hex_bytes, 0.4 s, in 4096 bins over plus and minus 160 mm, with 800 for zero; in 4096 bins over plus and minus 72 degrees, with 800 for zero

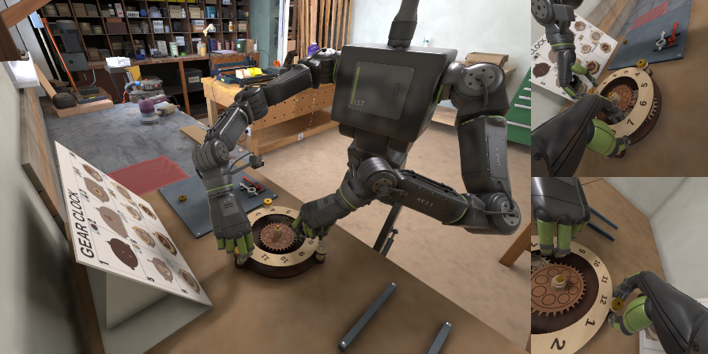R -54 456 396, 0 100 0, 46 -1 -89, 31, tips 15 24 125, 24 70 125, 7 70 125, -10 40 66, -22 39 60. L 127 467 449, -2 100 0, 100 2 -6, 26, tips 16 -26 124, 23 -67 125, 6 -68 125, -10 -43 56, -22 -42 51. Base. Camera 1362, 1 54 84, 100 -2 0

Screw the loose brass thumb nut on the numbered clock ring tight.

7F283D805800800800EFD80E8D47C67F179B7E57F27A77E28027F87E68048067DE800800800800800800E2F800800800800800800800800800800800800800800800800800800
